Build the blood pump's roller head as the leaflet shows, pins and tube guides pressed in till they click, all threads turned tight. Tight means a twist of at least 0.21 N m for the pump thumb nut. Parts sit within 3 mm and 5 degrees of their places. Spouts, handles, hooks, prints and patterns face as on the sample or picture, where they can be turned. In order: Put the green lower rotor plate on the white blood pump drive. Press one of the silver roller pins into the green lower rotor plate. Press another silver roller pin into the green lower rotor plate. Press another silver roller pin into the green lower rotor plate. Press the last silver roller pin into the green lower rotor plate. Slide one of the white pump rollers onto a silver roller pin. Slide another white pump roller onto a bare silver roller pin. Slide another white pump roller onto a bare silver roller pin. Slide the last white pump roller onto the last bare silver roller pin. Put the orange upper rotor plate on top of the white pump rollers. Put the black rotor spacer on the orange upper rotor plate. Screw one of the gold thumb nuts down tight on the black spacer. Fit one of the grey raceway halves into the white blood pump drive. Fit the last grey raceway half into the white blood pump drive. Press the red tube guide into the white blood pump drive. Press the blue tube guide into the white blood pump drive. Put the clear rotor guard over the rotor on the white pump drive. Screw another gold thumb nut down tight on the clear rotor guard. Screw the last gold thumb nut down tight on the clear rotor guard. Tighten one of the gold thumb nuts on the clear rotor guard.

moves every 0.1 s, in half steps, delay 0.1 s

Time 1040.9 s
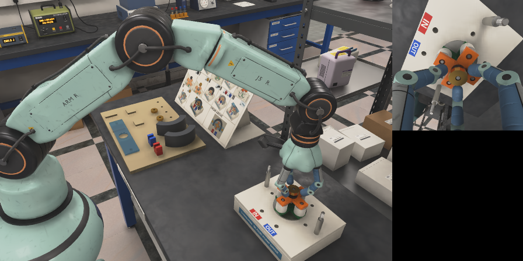C536 R559640382500600500571500571035t500475647i522513646m478512646e479545383

R500500500500388500500
R500500500500390500500
R500500500500390500500
R500500500500388500500
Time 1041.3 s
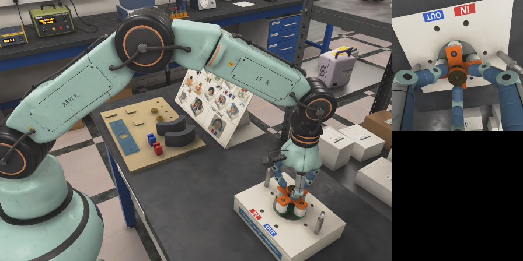C536 R559640382500600500495500600035t500475647i522513646m478512646e479545383

R500500500500388500500
R500502500500390500500
R500502500500388500500t500505500i496497500m504498500
R500502500500390500500
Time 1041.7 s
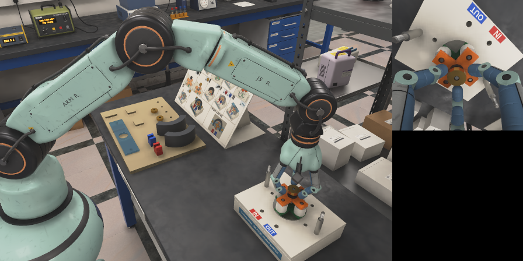C536 R559640382500600500422500562033t500476647i522513646m479512646e479545383

R500502500499416499500t500505500m504498500
R500502500500460500500t500500499i496498500m504498500
Ri496498500m500500499
R500500500500500500500i496498500m499500500
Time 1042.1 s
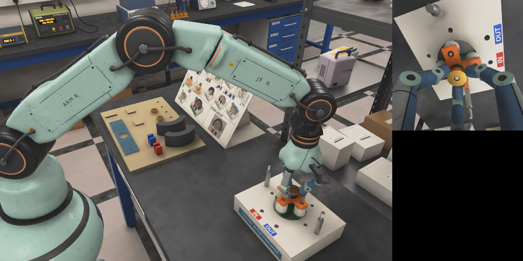C536 R559641382500600500404500528027t500477646i517510647m481511647e479546383

Rt500504499i497498498m504498498
R500500500500526500500t500508498i492496496m510494496
R500500500500570500500t500507498i493496496
R500500500500600500500t500507497i491495496m509494496
R500500500500608500500t500508497i490494495m510493495
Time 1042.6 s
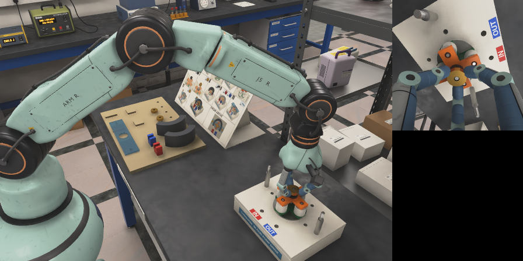C536 R560641382500600500419500559024t500479646i516509646m483511646e479545383

R500500500500610500500t500510496i488494494m512492494
R501500499500610500500t500511496i487493493m513491493
R501500499500612500500t500512495i485492492m515490492
R500498500500612500500i485491492m516489492
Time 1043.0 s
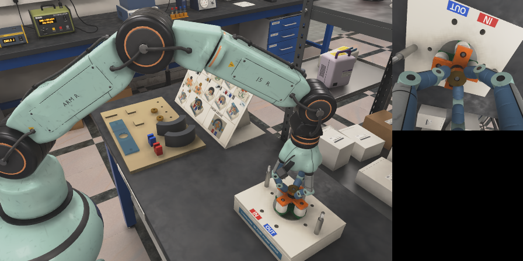C536 R560641382500600500489500599023t500480646i516510646m483511646e479546383

R499498499500610500500
R499500499500610500500
R499500499500612500500
R499498499500608500500i484491491m514487491
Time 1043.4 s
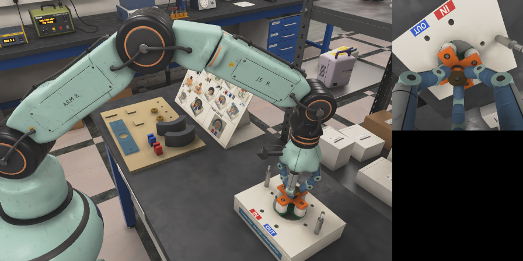C536 R560641382501600500567500574023t500480646i516509646m484512646e479545383

R499498499500610500500
R499500499500610500500
R499498499500612500500i483493491
R497498500500612500500i483494492m512486492
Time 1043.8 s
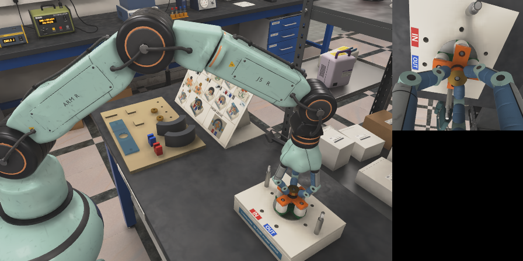C536 R560641382500600500600500500023t500480646i517508646m485512646e479546383

R497498500501592499500
R497498500501566499500
R500500500500484500500i481495491m511484491
Ri481497492m510483492
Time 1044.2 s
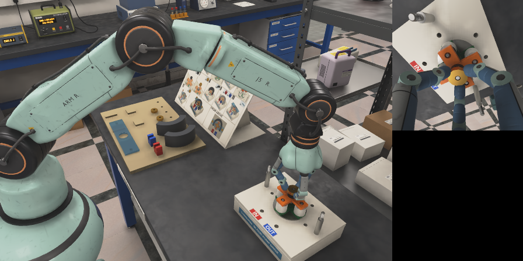C536 R560641382501600500586499449023t500480646i519508647m485513646e479545383

Ri480495491
hold
Rt501512494i483494491m513486491
R497500500500504500500t501515493i480492489m516484489
R497500500500522500500t501517492i477491487m519483487
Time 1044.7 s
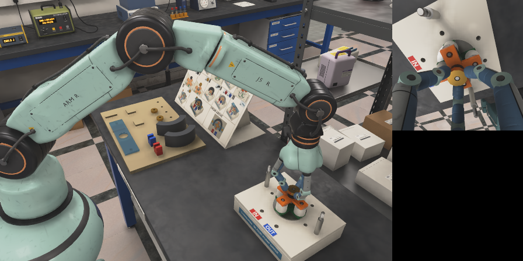C536 R560641382501600500592499462023t500480646i516509646m484511646e479545383

R497500500500538500500t501517491
R499500501500546500500t501517491i476491486m519481486
R500500500500548500500t501517492i476493487m518481487
R500498500500548500500
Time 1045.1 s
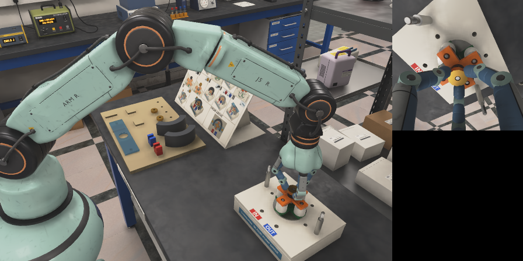C536 R560641382501600500578499438023t500481646i517508646m485512646e479546383

R500498500500544500500
R501500501500534500500
R500500500500486500500t501517492i474494487m517480487
hold
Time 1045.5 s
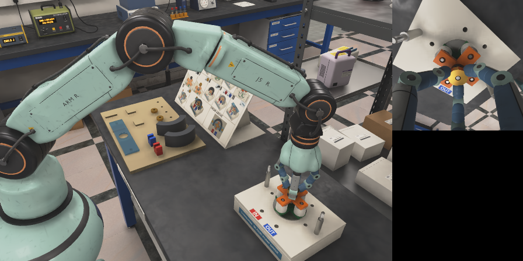C536 R560641382500600500561499421022t500481646i518508646m484509646e479546383

Rt501517491i474493485m519485487
hold
Rt501517491i475491486m521489487
R500500500500510500500t501516492i476491487
R500500500500528500500
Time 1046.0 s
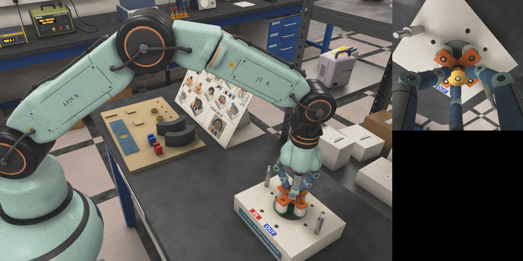C536 R560641382501600500568499427022t500481646i517510646m483507646e479546383

R500500500500544500500
R501500499500548500500t501516492i475493487m520488487
R501500499500548500500t501516492m519486488
R503500500500550500500t501516491i473495486
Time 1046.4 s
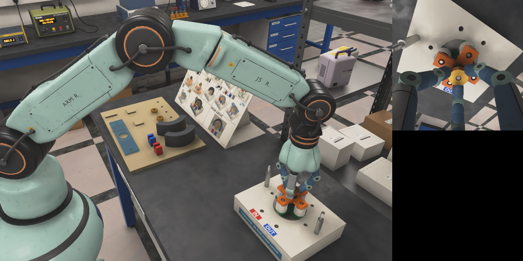C536 R559641382500600500543500410022t500481646i519507647m485510645e479546383

R503500500500544500500t501516492i472496486m517484488
R501500499500530500500t502516492i471497485
R500500497500522500500t502516492i472499486m518481486
R500500497500518500500t502516492i472501487
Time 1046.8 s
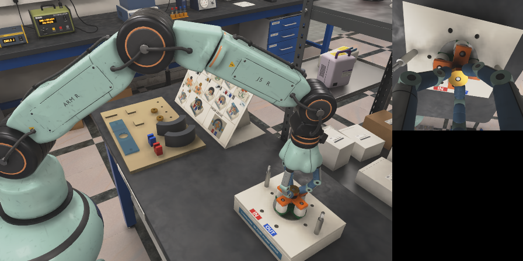C536 R560641383500600500517500402022t500482645i518505646m486513646e479546383

R500500497500516500500t502515492i472502487m517479486
R500500497500516500500t502515492i471503487m516478486
R500500497500514500500t502515492i471504487
Rt502515492m516477486
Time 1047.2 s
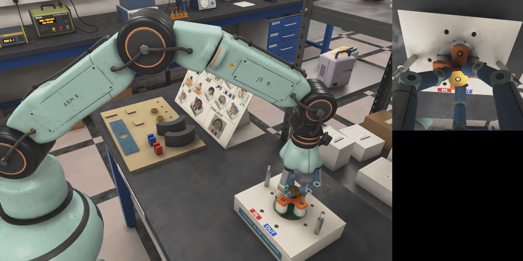C536 R560641383500600500506500400022t500482645i518504646m486514646e479546383

Rt502515493m515476486
Rt502515493
Rt502515493m515475486
R500500500500500500500t502515493
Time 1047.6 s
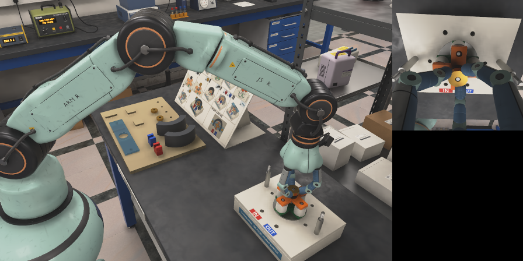C536 R560641383500600500505500400022t500482645i518504646m486513646e479546383

Rt502515492
Rt502515492i471504487m515474485
R499500499t502515492
Rt501510495i480502492m512483491
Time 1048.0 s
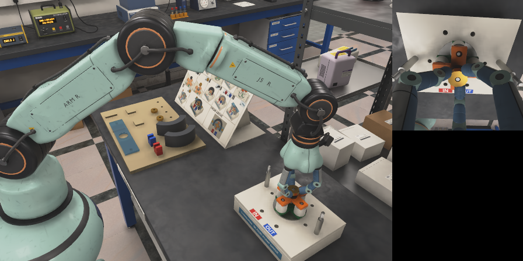C536 R560641383500600500506500400021t500482645i518505646m485513646e480546383

R497500497500504500500t500502499i495500499m503496499
R497498497t500499500i502500500m499501500
Rt500497500i503502500m497502500
R499500499501502499500t500497500m496502500
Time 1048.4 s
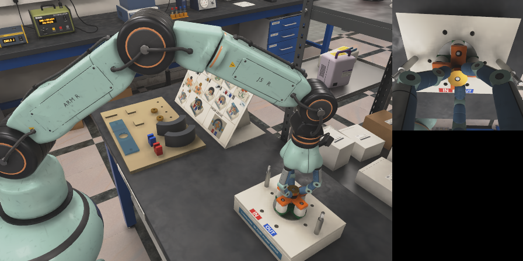C536 R560641382500600500504500400025t500480646i520504646m484514646e479546383

Ri501503500
hold
Rt500501500
hold
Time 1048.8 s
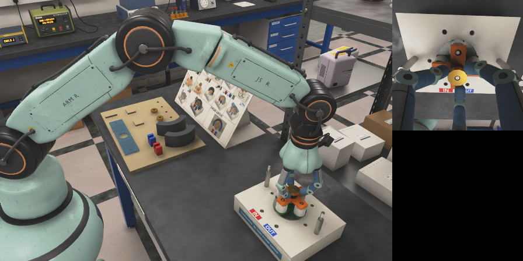C536 R560641382501600500504500400031t500478646i522507646m481516646e479545383

hold
R499492501
R496472504
R485456516
R462462544500496500500t500499500i500502500m499499500
